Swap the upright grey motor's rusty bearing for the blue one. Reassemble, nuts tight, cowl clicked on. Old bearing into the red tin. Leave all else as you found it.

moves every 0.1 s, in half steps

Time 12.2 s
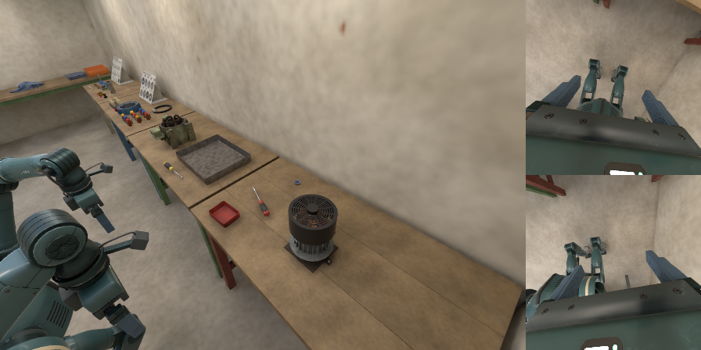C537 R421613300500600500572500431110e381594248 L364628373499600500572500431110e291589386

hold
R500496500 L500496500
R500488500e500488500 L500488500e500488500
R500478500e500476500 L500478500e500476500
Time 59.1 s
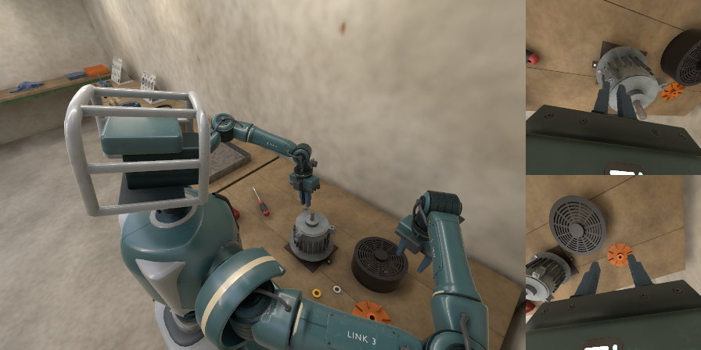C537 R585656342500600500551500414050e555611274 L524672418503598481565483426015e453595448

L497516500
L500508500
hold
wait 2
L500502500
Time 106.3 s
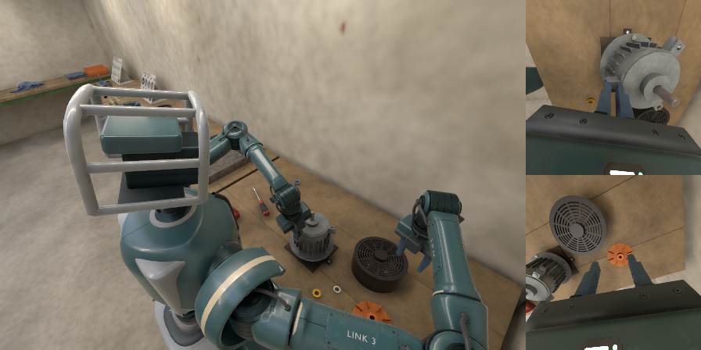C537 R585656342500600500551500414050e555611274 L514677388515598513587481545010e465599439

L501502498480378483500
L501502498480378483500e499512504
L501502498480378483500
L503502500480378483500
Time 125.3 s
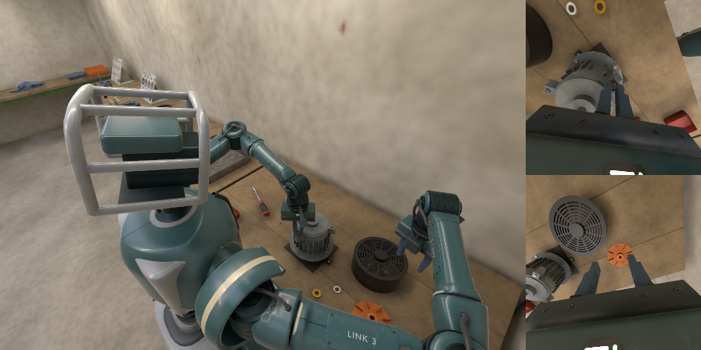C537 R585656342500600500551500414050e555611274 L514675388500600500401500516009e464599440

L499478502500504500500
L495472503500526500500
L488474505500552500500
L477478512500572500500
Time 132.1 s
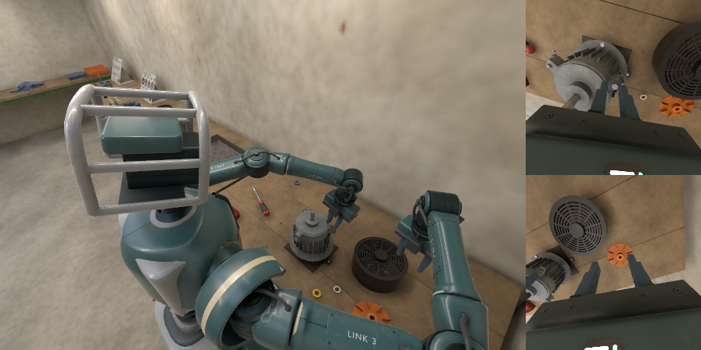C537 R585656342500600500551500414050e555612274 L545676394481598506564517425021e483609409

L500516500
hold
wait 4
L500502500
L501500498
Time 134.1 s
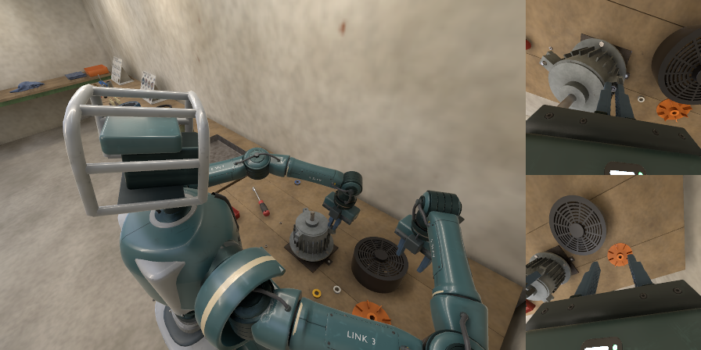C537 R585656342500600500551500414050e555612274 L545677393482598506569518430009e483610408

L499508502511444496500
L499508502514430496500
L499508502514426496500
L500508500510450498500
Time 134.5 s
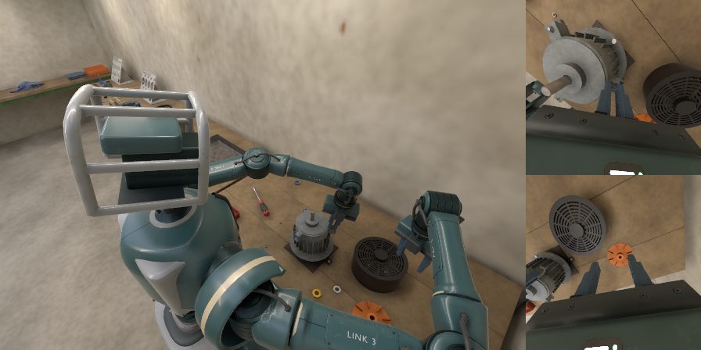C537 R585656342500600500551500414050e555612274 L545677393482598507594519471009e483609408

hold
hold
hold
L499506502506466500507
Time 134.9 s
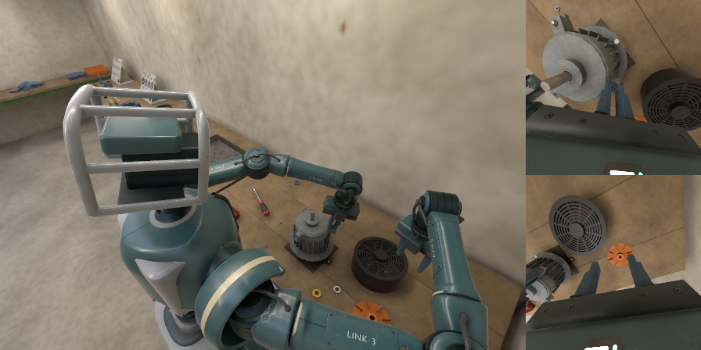C537 R585656342500600500551500414050e555612274 L545677393482598507595520474009e483609408

L499504502511430496500
L499502502518402494500
L499500502522386492500
L499500502524378494500e502490491
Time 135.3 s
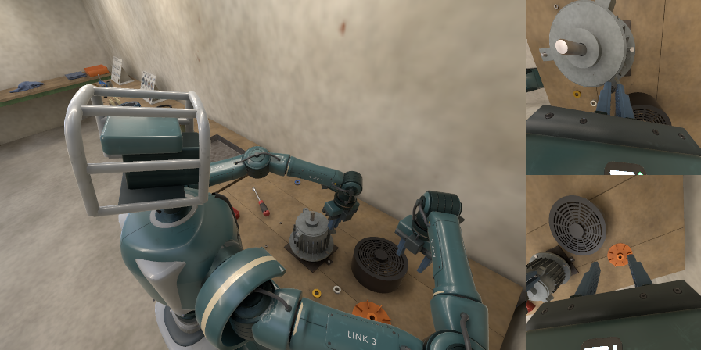C537 R585656342500600500551500414050e555612274 L545677393482598506587513547010e483608408

L499500502524376494500
L499500502524376494500
L500500500523378491500
L500500500523378491500e502500501
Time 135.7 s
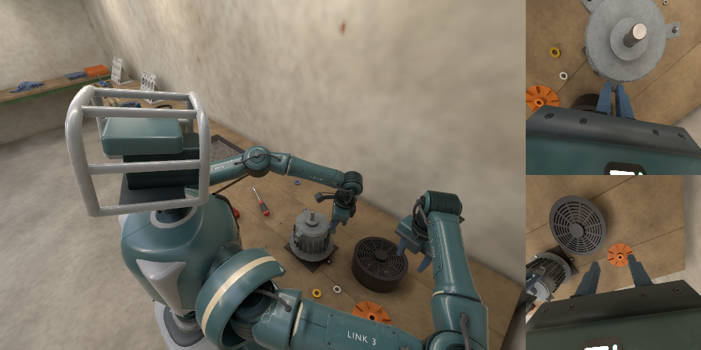C537 R585656342500600500551500414050e555612274 L545677393481598507519497598010e484607407

L499500502522378492500
L499500502522376492500
L500502500524376494500
L500502500524378494500e500504497
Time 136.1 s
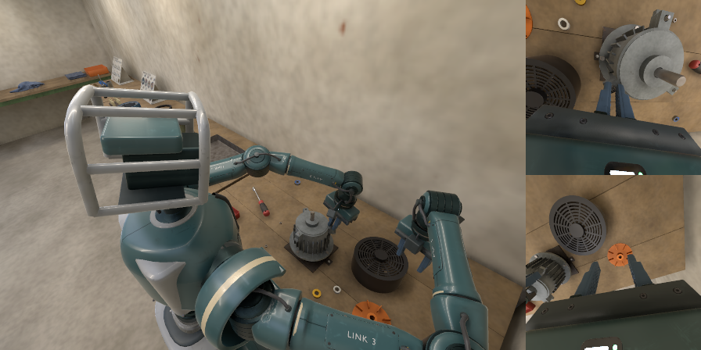C537 R585656342500600500551500414050e555612274 L545677393481598506445484582010e483606407

L500502500524378494500
L499502502522378492500
L499502502523378491500
L499502502522378492500e500506506
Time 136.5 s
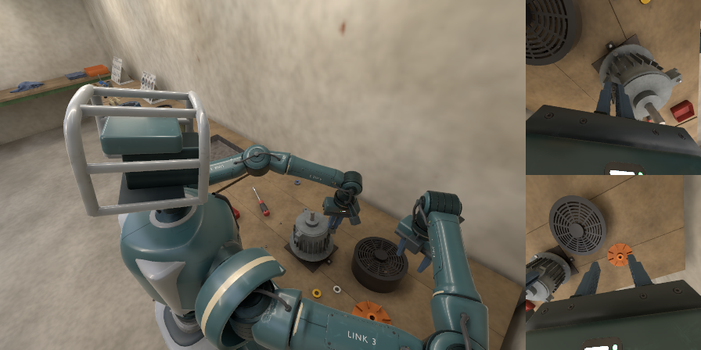C537 R585656342500600500551500414050e555612274 L545677393482598506402481508010e483606407

L499502502524376494500
L499502502522376492500
L499502502522386492500
L499502502514426496500
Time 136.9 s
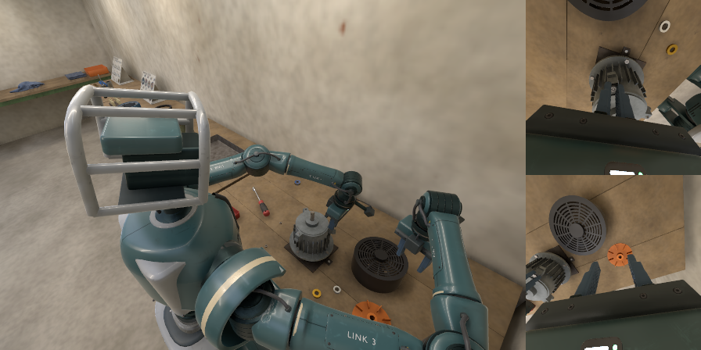C537 R585656342500600500551500414050e555612274 L545677393482598507436493424010e483606407

hold
hold
L500500500500500500500
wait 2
L499500502493536502510
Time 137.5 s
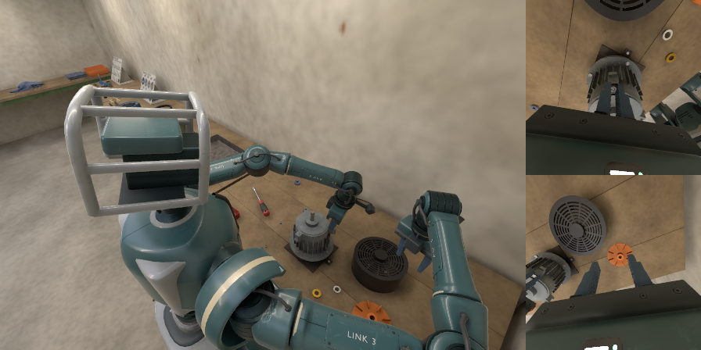C537 R585656342500600500551500414050e555612274 L545677393482598507440494420010e483606407

L499498502488572505500
L500498500481600507500
L501498498479614509500
L501500498478622508500
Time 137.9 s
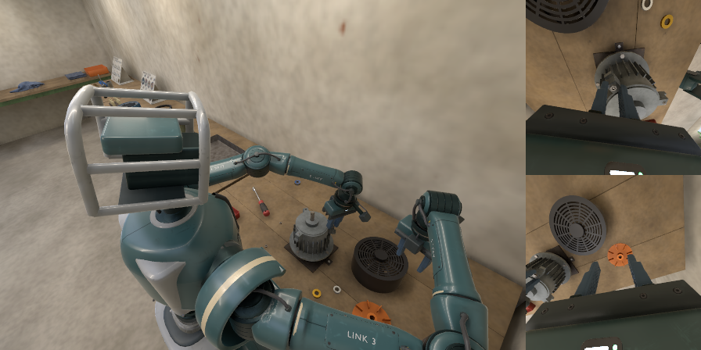C537 R585656342500600500551500414050e555612274 L545677394481598506409485462020e483607407

L500500500478622508500
L500500500478622508500
L500500500478622508500
L500500500478624508500
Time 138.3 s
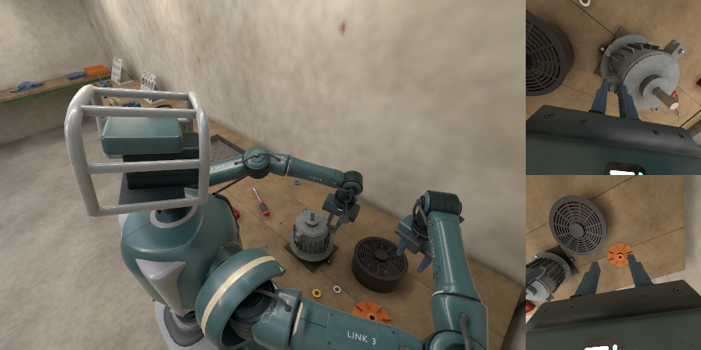C537 R585656342500600500551500414050e555612274 L545677394481598507415480548020e483609408

L500500500478622508500
L500500500478622508500
L500500500477622509500
L500500500477622509500
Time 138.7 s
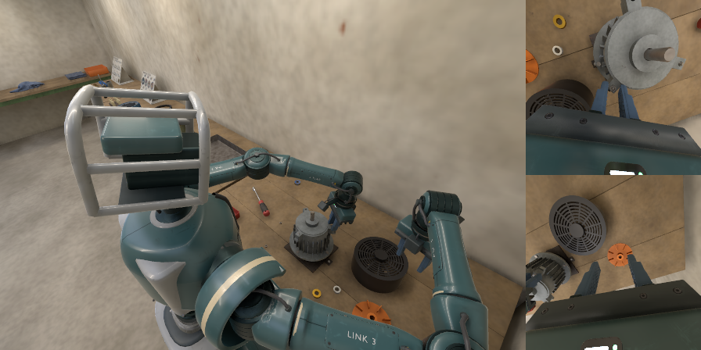C537 R585656342500600500551500414050e555612274 L545677394481598507485490598020e483610408

L500500500478622508500
L500500500478624508500
L502500501478624508500
L500500500477622509500
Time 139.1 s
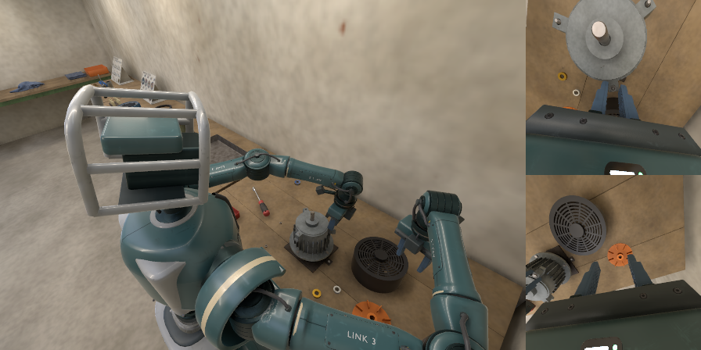C537 R585656342500600500551500414050e555612274 L545677393481598507574509567020e483611408

L500500500478622508500
L500500500478622508500
L500500500478622508500
L500502500477622509500
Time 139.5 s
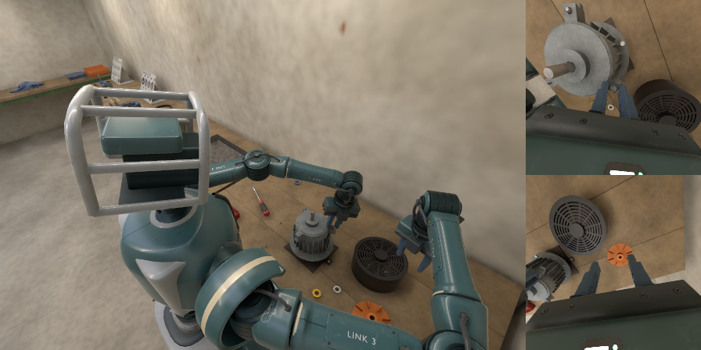C537 R585656342500600500551500414050e555612274 L545677394481598507597520484020e483612409

L500504500477624509500
L501502498478624508500
L500500500479614506500
L500500500486574504500
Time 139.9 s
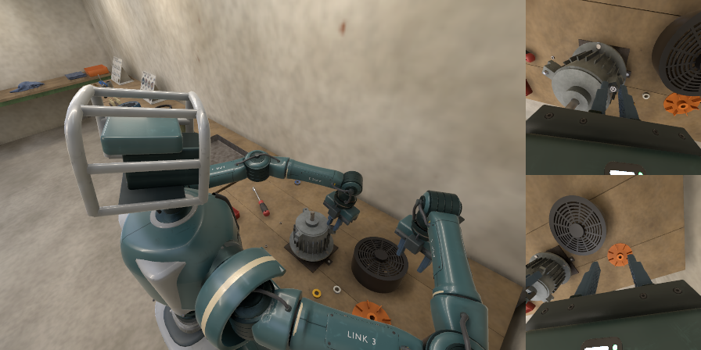C537 R585656342500600500551500414050e555612274 L545677394482598507557516419020e483613410

hold
hold
hold
L500500500506468500489
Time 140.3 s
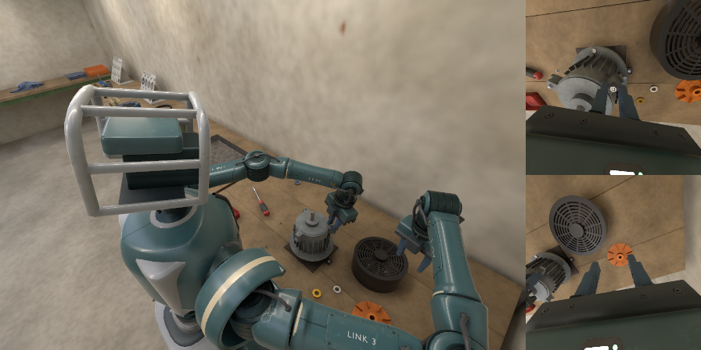C537 R585656342500600500551500414050e555612274 L545677394482598506538513408020e483613410

L500500500513432498500
L500500500518404494500
L500500500522388492500
L500500500522380492500e500490500
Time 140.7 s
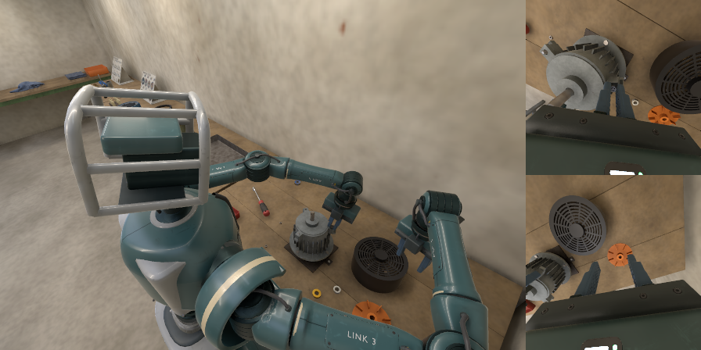C537 R585656342500600500551500414050e555612274 L545677394481598507584520449011e483613409

L500500500522378492497
L500500500522376492500
L500500500523376491500
L500500500523378491500
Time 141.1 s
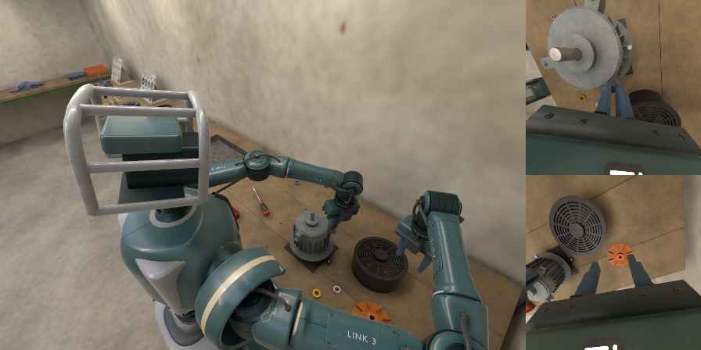C537 R585656342500600500551500414050e555611274 L545677393481598507592515535010e483611409

L500500500522378492500
L500500500522378492500
L500502500522378492500
L500502500522378492500
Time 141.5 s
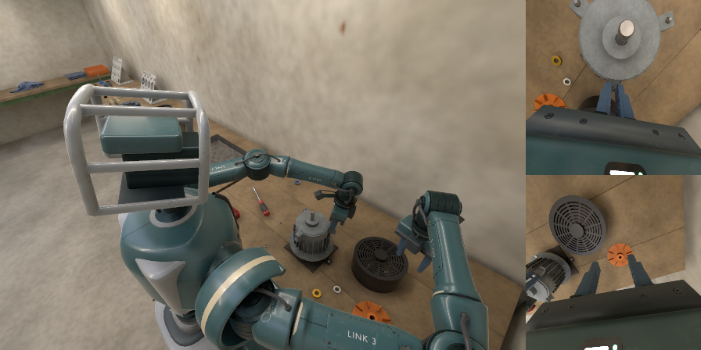C537 R585656342500600500551500414050e555611274 L545677393481598507532500595010e483611408

L500500500522376492500
L500500500523376491500
L500500500523378491500
L500500500524378494500
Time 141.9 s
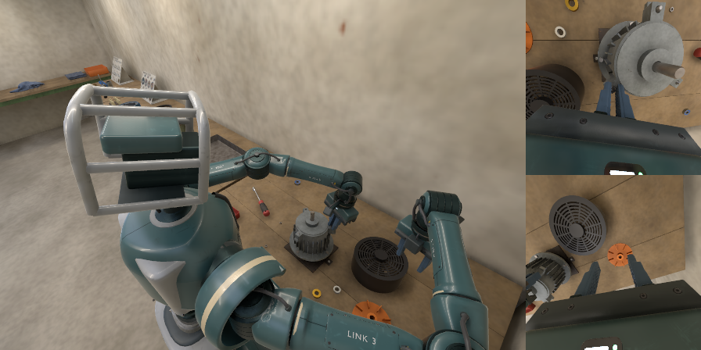C537 R585656342500600500551500414050e555611274 L545677393482598506447485584010e483610409

L500500500524378494500e501488490
L500500500522378492500
L500500500522378492500
L500500500522378492500
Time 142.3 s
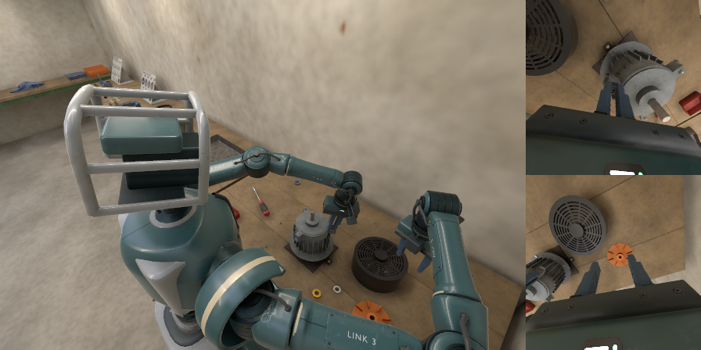C537 R585656342500600500551500414050e555612274 L545677393481598506404481521010e483608408

L500502500524376494500
L500502500524376494500
L500502500522386492500
L500502500514426496500
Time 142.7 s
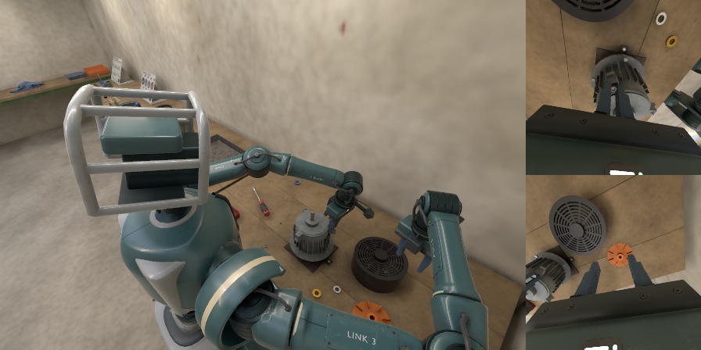C537 R585656342500600500551500414050e555612274 L545677393481598507429491430010e484607407

hold
L500500500500496500500
hold
hold
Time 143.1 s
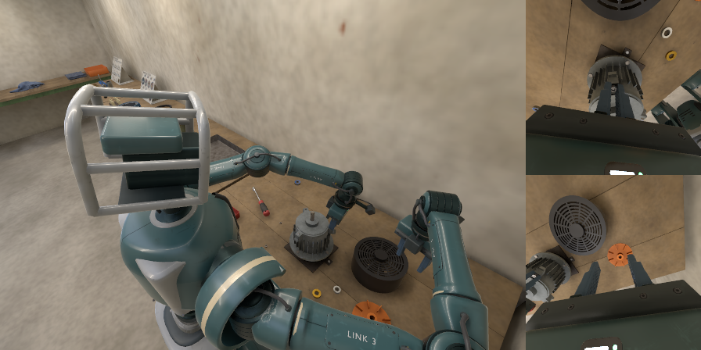C537 R585656342500600500551500414050e555612274 L545677393481598506438493422010e484607407

L500498500493534502511
L500498500486572504500
L500498500482600506500
L500498500481614507500
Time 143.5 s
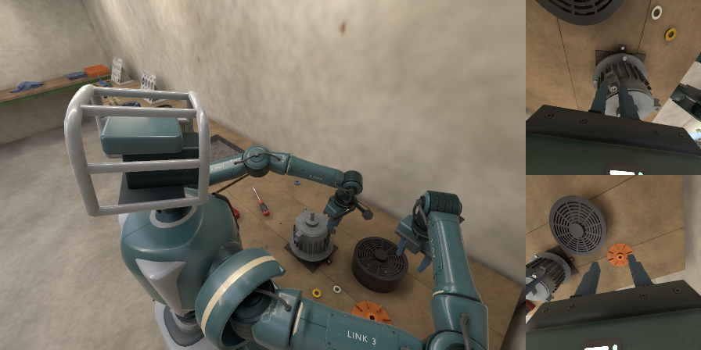C537 R585656342500600500551500414050e555612274 L545677394481598506417488446021e483607407

L500500500478622508500
L500500500478622508500
L499500502478622508500
L500500500478622508500
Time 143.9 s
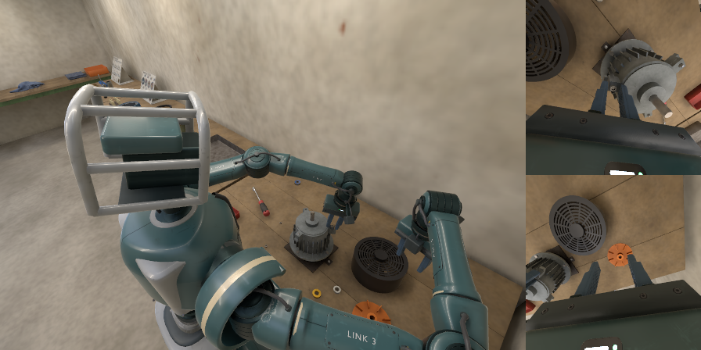C537 R585656342500600500551500414050e555612274 L545677394481598506411480540021e483608408

L500500500478624508500
L500500500478622508500
L500500500478622508500
L500500500478622508500
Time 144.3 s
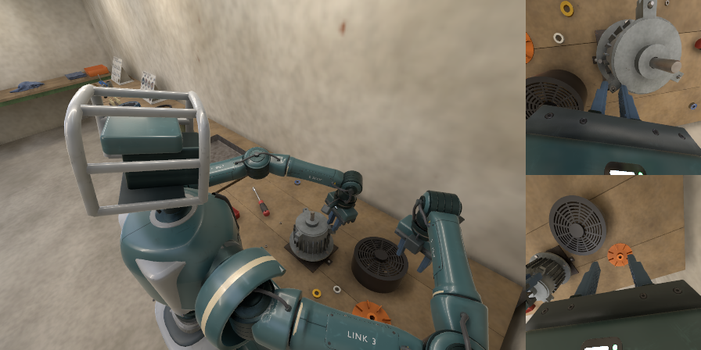C537 R585656342500600500551500414050e555612274 L545677393481598506476489596021e483610409

L502500501478624508500
L500500500478624508500
L500500500478622508500
L500500500478622508500
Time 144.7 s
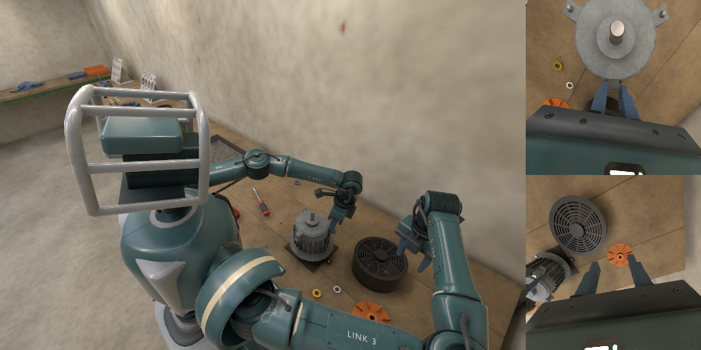C537 R585656342500600500551500414050e555612274 L545677394482598507560506580021e483611409

L500500500478622508500
L500500500478622508500
L500500500479622509500
L500500500479624509500
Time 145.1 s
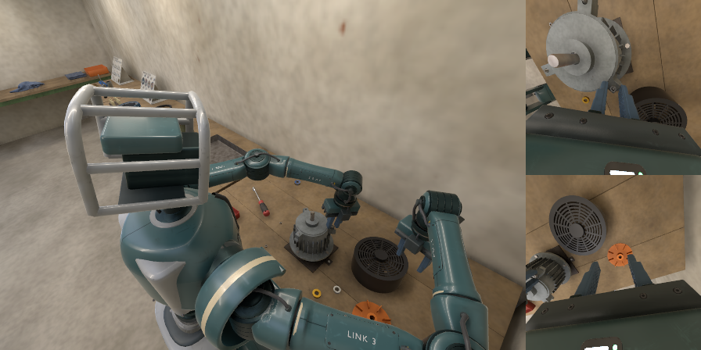C537 R585656342500600500551500414050e555612274 L545677394481598507598518504021e483612409

L501502498478624508500
L500502500477622509500
L500502500477622509500
L500502500479614509500
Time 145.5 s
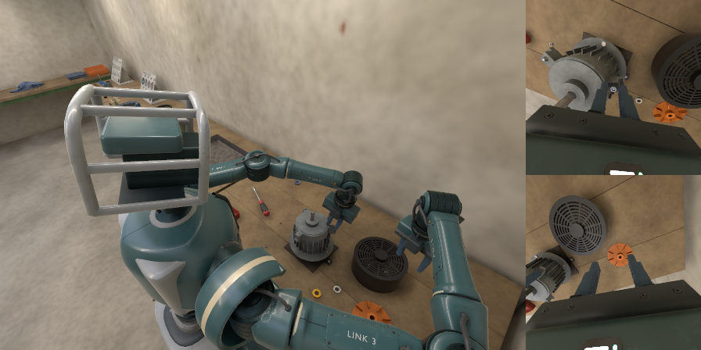C537 R585656342500600500551500414050e555612274 L545677394481598506564517425021e483613409

L500500500486574504500
L500500500494530500500
hold
hold
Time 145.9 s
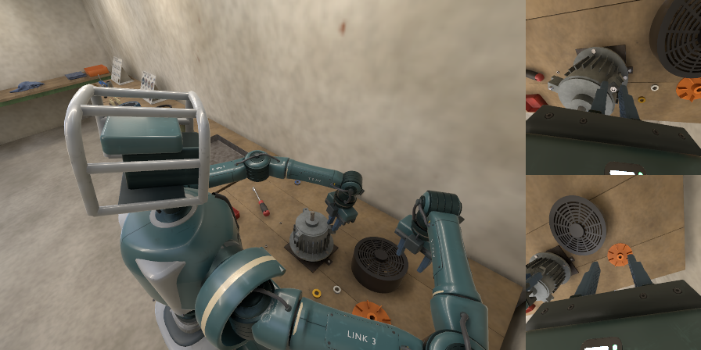C537 R585656342500600500551500414050e555612274 L545677394482598506535513407021e483613410

L500500500503482500488
L500500500507462498500
L500500500514430496500
L500500500518402494500
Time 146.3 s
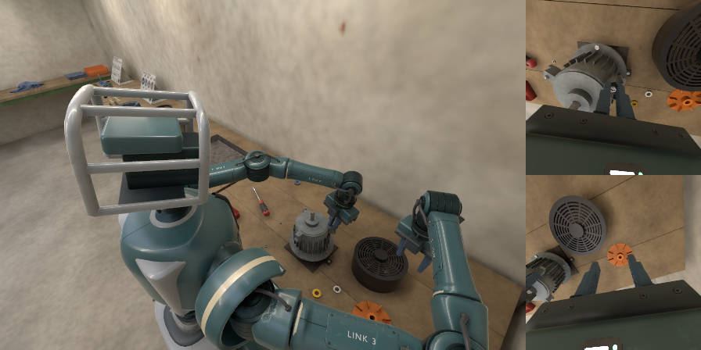C537 R585656342500600500551500414050e555612274 L545677394481598507558517421011e483613409

L500500500521386494500
L500500500522384492500e500490500
L500500500522384492500
L500500500521384491500
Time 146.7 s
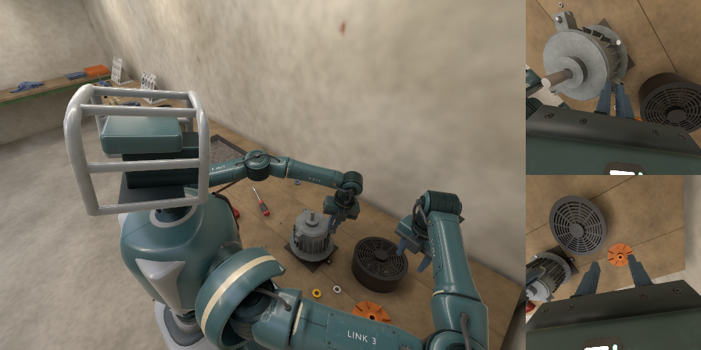C537 R585656342500600500551500414050e555611274 L545677394481598507598519491010e483612409

L500500500521384491500
L500500500522384492500
L500500500521384494500
L500500500522384492500
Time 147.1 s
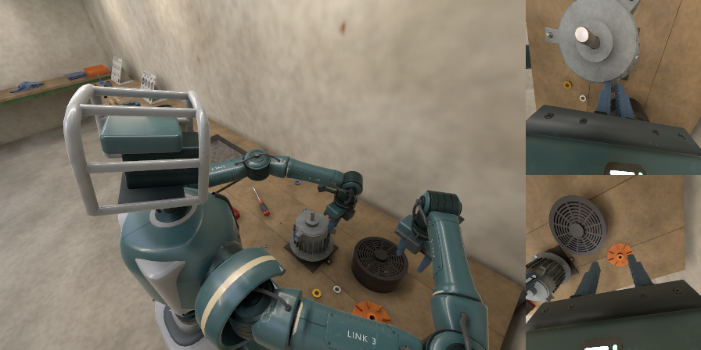C537 R585656342500600500551500414050e555611274 L545677394481598507579511561010e483611409

L500500500521384491500
L502500501521382491500
L502500501522382492500
L502500501522384492500
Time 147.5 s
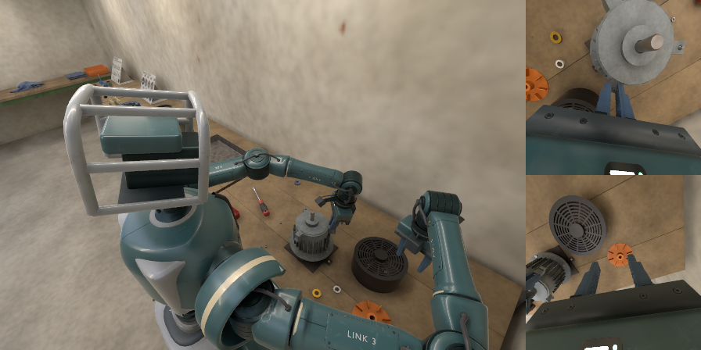C537 R585656342500600500551500414050e555611274 L545677393481598506497493600010e483610409

L502500501522384492500
L502500501522384492500
L502500501522384492500e504490493
L502500501522384492500
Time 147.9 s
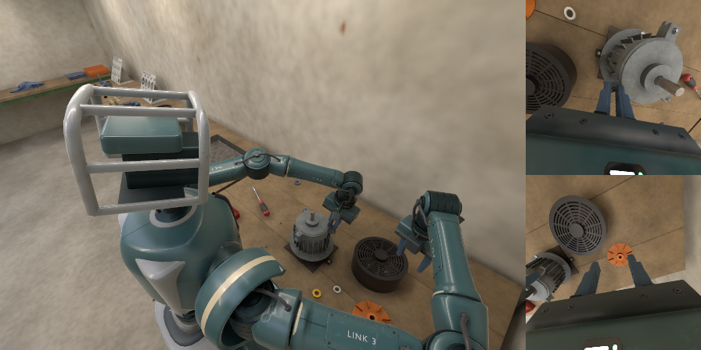C537 R585656342500600500551500414050e555612274 L545677393481598506425481563010e483609408

L500500500522384492500
L500500500522384492500
L500502500522384492500
L500502500522384492500
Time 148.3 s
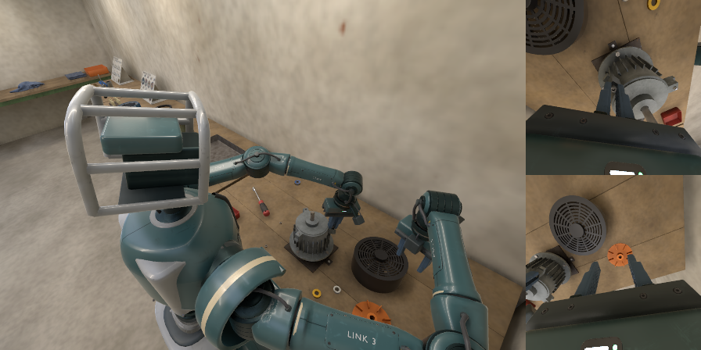C537 R585656342500600500551500414050e555612274 L545677393481598506403483484010e483608408

L500502500522384492500
L500502500519392493500
L500500500511430496500
L500500500504472498500
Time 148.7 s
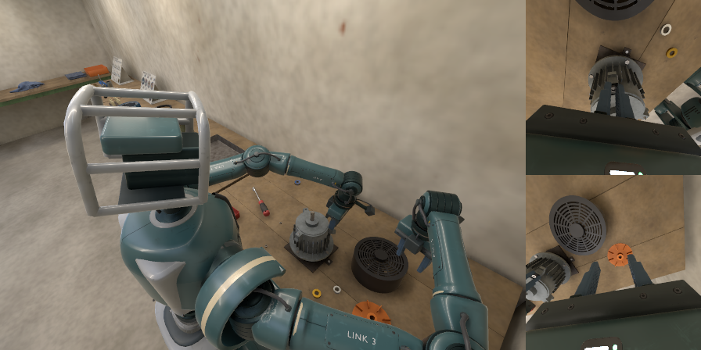C537 R585656342500600500551500414050e555612274 L545677393481598506437493423010e483607407

hold
hold
L500498500495534503510
L500496500488572505500
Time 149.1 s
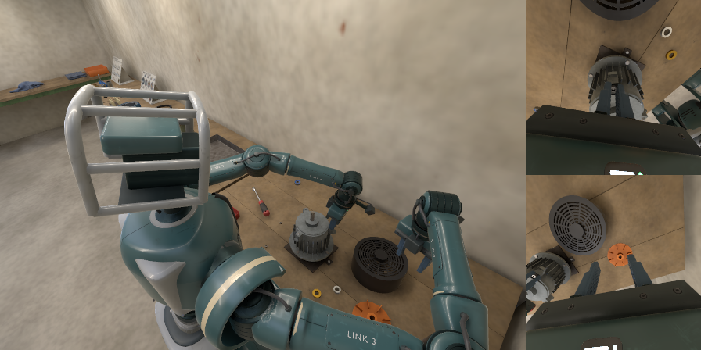C537 R585656342500600500551500414050e555612274 L545677393482598507437493422010e483607407

L500498500481600507500
L499500502478614508500
L500500500478622508500
L500498500478624508500
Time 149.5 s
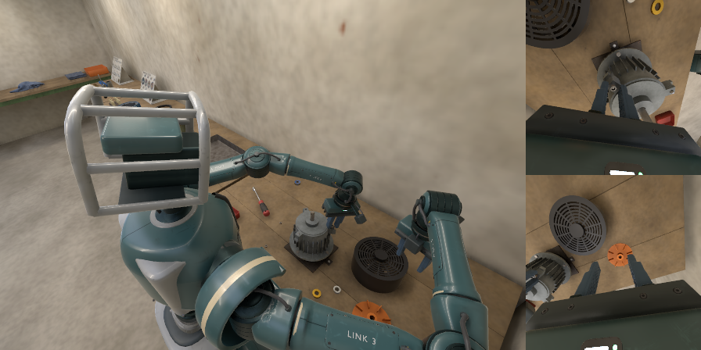C537 R585656342500600500551500414050e555612274 L545676394481598506402481497020e483608408

L500500500478622508500
L502500501478622508500
L500500500478622508500
L500500500478622508500
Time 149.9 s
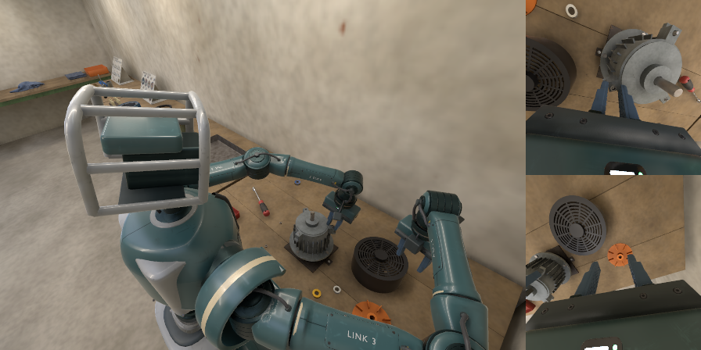C537 R585656342500600500551500414050e555612274 L545676393481598507437483576020e483609408

L500500500478622508500
L500500500478624508500
L500500500478624508500
L500500500478622508500
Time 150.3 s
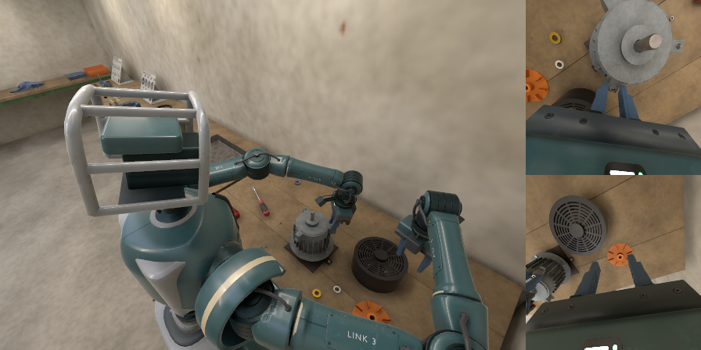C537 R585656342500600500551500414050e555612274 L545676394481598507520497598020e483610409

L500500500477622509500
L500500500477622509500
L500500500478622508500
L500500500478622508500
